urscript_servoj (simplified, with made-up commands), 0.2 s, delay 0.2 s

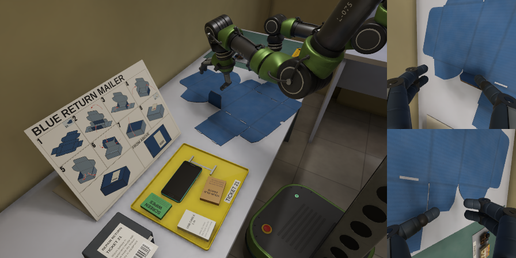R joints -6 8 81 2 -100 -13, 546 -145 57, 44 22 -87, 85 23 48, 40, tips 0 -28 129, 12 28 130, -12 29 131. L joints -9 10 88 14 -106 16, 574 110 119, 50 -14 -86, -86 -18 -47, 88, tips 0 53 146, 12 -52 147, -12 -52 147. Torso joints 707. Base. Camera -49 808 667, 54 -52 -66, -68 -73 1
right: servoj([-0.1020, 0.1342, 1.4120, 0.0393, -1.7524, -0.2190])
right: rq_move(175)
right: set_thumb([0.000, -0.028, 0.129])
right: set_index([0.012, 0.028, 0.130])
right: set_middle([-0.012, 0.029, 0.131])
left: servoj([-0.1519, 0.1755, 1.5305, 0.2526, -1.8414, 0.2709])
left: rq_move(77)
left: set_thumb([0.000, 0.053, 0.146])
left: set_index([0.012, -0.052, 0.147])
left: set_middle([-0.012, -0.052, 0.147])
set_torso([0.707])
set_base([0.000, 0.000, 0.0000])

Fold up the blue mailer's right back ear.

right: servoj([-0.0931, 0.1627, 1.3769, -0.2287, -1.6591, -0.9232])
right: rq_move(165)
right: set_thumb([0.000, -0.032, 0.129])
right: set_index([0.012, 0.031, 0.130])
right: set_middle([-0.012, 0.030, 0.131])
left: servoj([-0.0606, 0.3137, 1.1896, 0.6403, -1.6847, 0.7278])
